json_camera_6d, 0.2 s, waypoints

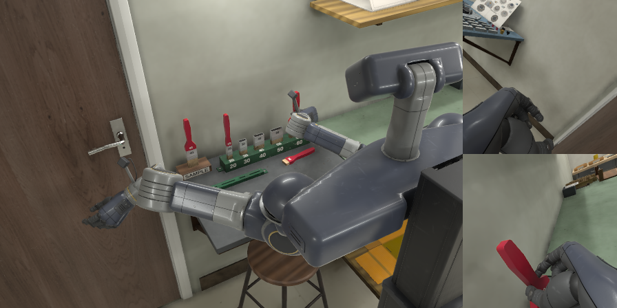R 253 -152 1533, -31 -6 95, 91 -30 28, 6, tips 21 32 124, 19 61 125, 7 45 63, -10 43 56, -22 42 51. L -427 185 1206, -83 26 49, 24 -63 74, 18, tips 15 -24 125, 16 -70 126, 6 -44 74, -10 -40 66, -21 -39 59. Base. Camera 959, -7 -80 -60
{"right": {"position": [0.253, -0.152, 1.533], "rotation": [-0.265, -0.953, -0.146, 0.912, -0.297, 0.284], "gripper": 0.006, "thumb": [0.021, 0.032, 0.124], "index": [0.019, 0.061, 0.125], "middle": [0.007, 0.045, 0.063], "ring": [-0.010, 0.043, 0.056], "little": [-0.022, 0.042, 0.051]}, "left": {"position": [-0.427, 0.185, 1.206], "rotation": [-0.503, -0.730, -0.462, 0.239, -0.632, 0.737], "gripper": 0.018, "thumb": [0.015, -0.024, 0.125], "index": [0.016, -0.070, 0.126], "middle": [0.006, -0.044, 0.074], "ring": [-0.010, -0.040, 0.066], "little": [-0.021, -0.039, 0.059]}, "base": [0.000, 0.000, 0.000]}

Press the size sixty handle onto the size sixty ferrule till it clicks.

{"right": {"position": [0.253, -0.151, 1.535], "rotation": [-0.264, -0.955, -0.136, 0.912, -0.293, 0.286], "gripper": 0.009, "thumb": [0.021, 0.029, 0.124], "index": [0.019, 0.064, 0.125], "middle": [0.007, 0.045, 0.063], "ring": [-0.010, 0.043, 0.056], "little": [-0.022, 0.042, 0.052]}, "left": {"position": [-0.427, 0.184, 1.206], "rotation": [-0.503, -0.730, -0.463, 0.239, -0.632, 0.737], "gripper": 0.017, "thumb": [0.016, -0.024, 0.125], "index": [0.015, -0.069, 0.126], "middle": [0.006, -0.044, 0.074], "ring": [-0.010, -0.040, 0.065], "little": [-0.021, -0.039, 0.059]}, "base": [0.000, 0.000, 0.000]}
